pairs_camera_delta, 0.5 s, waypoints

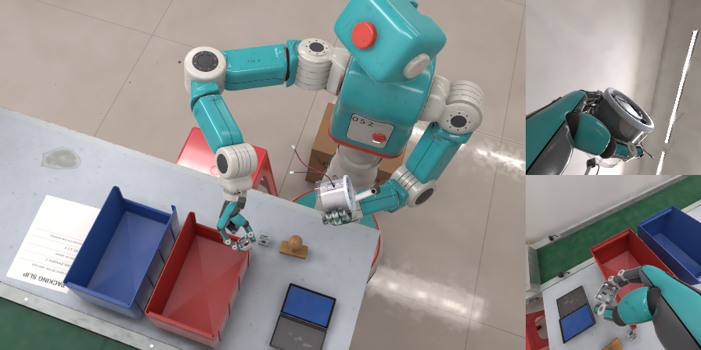R -36 128 1055, 55 79 27, -83 48 29, 19, tips 9 14 83, 16 43 84, 4 43 84, -6 28 37, -14 27 34. L 130 35 971, -33 -63 -71, 1 -75 66, 59, tips 10 4 82, 14 -66 82, 3 -64 84, -8 -65 81, -19 -69 67. Camera 1228, 3 -45 -89

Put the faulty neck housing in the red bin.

R: position x=-2 y=+0 z=+3 rotation rx=+0.9 ry=-0.9 rz=+1.0 grip=-15 thumb thumb_x=+3 thumb_y=+20 thumb_z=-6 index index_x=-1 index_y=-9 index_z=-3 middle middle_x=+0 middle_y=-10 middle_z=-5 ring ring_x=+0 ring_y=+0 ring_z=+0 little little_x=+0 little_y=+0 little_z=+0 | L: position x=+0 y=+0 z=+0 grip=-15 thumb thumb_x=+2 thumb_y=-41 thumb_z=-6 index index_x=-1 index_y=+20 index_z=+2 middle middle_x=+1 middle_y=+17 middle_z=-2 ring ring_x=+1 ring_y=+9 ring_z=+1
